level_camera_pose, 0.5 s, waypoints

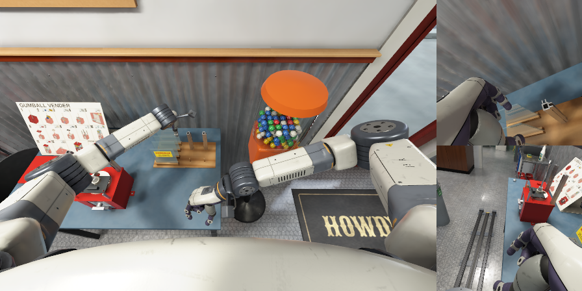R -63 606 121, -14 89 -44, -96 -1 28, 28, tips 15 17 125, 15 76 126, 7 43 74, -10 40 66, -21 39 60. L -201 647 529, -1 100 -1, 23 -1 -97, 27, tips 15 -18 124, 15 -76 126, 7 -44 74, -10 -40 66, -21 -39 59. Base. Head 0 56. Camera 866, 0 83 56, 100 0 0
R484652280486589456404499528028t500500500i500500500m500500500r500500500l500500500 L450662382499600499523499403027t500500500i500500500m500500500r500500500l500500500 B500500500 E500500

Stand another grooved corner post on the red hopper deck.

R484652280486589456404498528028l500500499 L461671390500600499499499400027t499500500r500500499
